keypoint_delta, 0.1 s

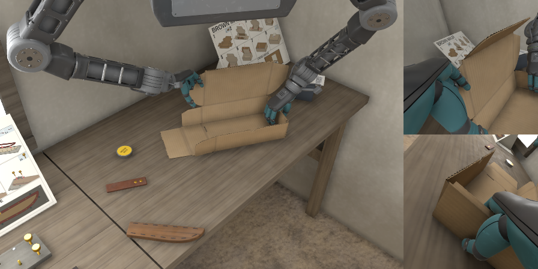R 298 950 1197, 0 100 -1, -90 -1 -43, 4, tips 17 40 122, 20 60 124, 4 58 124, -12 56 120. L -9 787 1147, 47 87 15, -31 33 -89, 49, tips 15 -4 125, 15 -91 126, 6 -44 74, -10 -40 66. Base. Camera 966, 1 65 76, 100 -1 0

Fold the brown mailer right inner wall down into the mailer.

R498506500498500499506500503t500516493i500491497m500496498r500499500 L488501536498502492503497508t500506499i500495499m500500500r500500500
